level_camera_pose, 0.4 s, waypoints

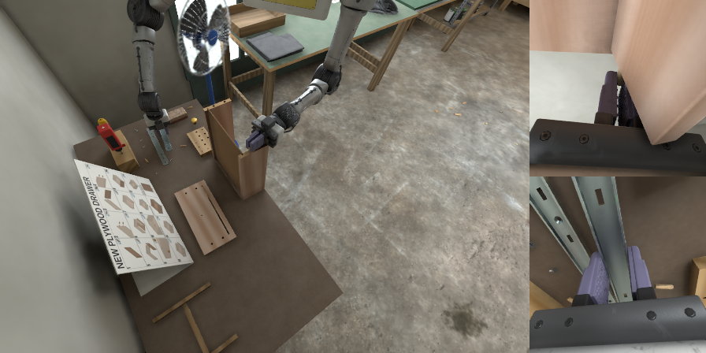R -436 879 787, 0 100 0, 90 0 44, 25. L -12 588 486, -66 -2 -75, 75 0 -66, 6. Base. Camera 1700, 4 85 53, 100 -5 0
R391720447500600500590500544025 L497647372434498425575500434006 B500500500

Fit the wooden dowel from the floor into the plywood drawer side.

R391720447500600500590500544001 L497647372434498425575500434017
